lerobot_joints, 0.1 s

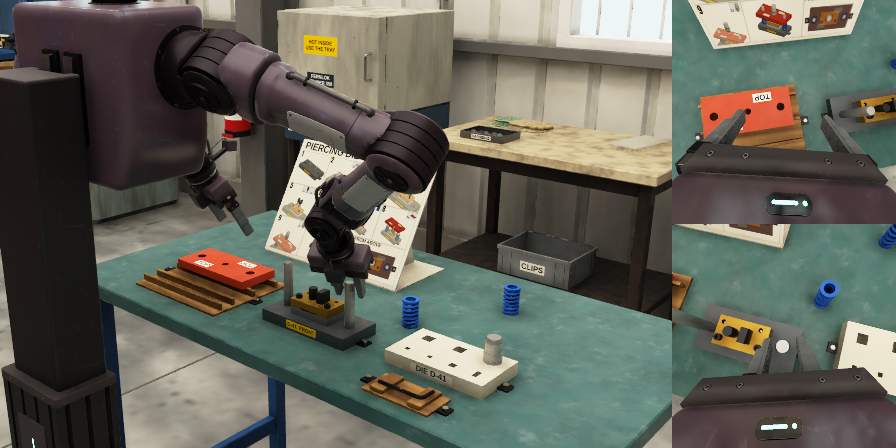R joints 38 71 -86 123 -14 -41 -96, 401 -199 106, 51 17 -84, 32 -95 0, 35. L joints 11 47 -37 127 -61 -60 -79, 412 135 169, 49 -13 -86, -25 -97 0, 110. Torso joints 907. Base. Camera -762 -1142 724, 73 61 -31, 64 -76 0
{"right_j1.pos": 38.1, "right_j2.pos": 71.3, "right_j3.pos": -86.0, "right_j4.pos": 123.0, "right_j5.pos": -14.3, "right_j6.pos": -41.2, "right_j7.pos": -96.0, "right_grip.pos": 32, "left_j1.pos": 11.2, "left_j2.pos": 47.2, "left_j3.pos": -36.8, "left_j4.pos": 126.9, "left_j5.pos": -60.6, "left_j6.pos": -60.2, "left_j7.pos": -79.1, "left_grip.pos": 100, "t1.pos": 906.6, "forward.pos": 0.0, "left.pos": 0.0, "turn_left.pos": 0.0}

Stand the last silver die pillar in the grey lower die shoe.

{"right_j1.pos": 38.1, "right_j2.pos": 71.2, "right_j3.pos": -86.0, "right_j4.pos": 123.2, "right_j5.pos": -14.3, "right_j6.pos": -41.5, "right_j7.pos": -96.1, "right_grip.pos": 46, "left_j1.pos": 11.2, "left_j2.pos": 47.2, "left_j3.pos": -36.7, "left_j4.pos": 127.0, "left_j5.pos": -60.6, "left_j6.pos": -60.2, "left_j7.pos": -79.1, "left_grip.pos": 100, "t1.pos": 906.5, "forward.pos": 0.0, "left.pos": 0.0, "turn_left.pos": 0.0}
